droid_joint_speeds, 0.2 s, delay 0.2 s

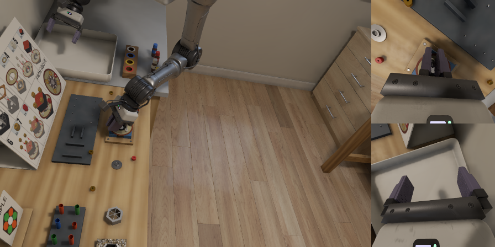R joints -62 -5 12 136 39 -33 124, 145 -257 927, 72 12 -68, 33 -92 19, 94. L joints -18 -2 -2 115 12 -74 148, 351 168 856, 39 -25 -89, -54 -84 0, 11. Torso joints 586. Base. Camera 930 567 1657, -68 -18 -71, -47 85 23

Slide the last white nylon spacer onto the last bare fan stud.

[0.00, 0.00, 0.00, 0.00, 0.00, 0.00, 0.00, 0.00, 0.00, 0.00, 0.00, 0.00, 0.00, 0.00, 0.00, 0.91, 0.000, 0.000, 0.000, 0.00]
